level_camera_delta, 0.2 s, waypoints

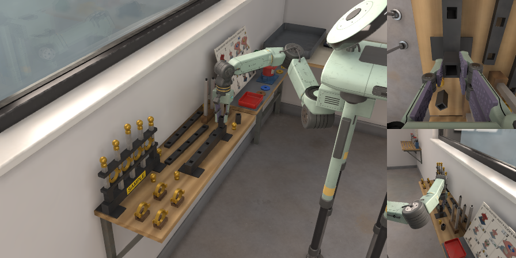R 134 996 1626, -1 100 0, -88 0 47, 24. Base. Camera 1096, 0 55 84, 100 0 0

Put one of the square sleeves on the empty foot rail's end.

R500506501500500500476
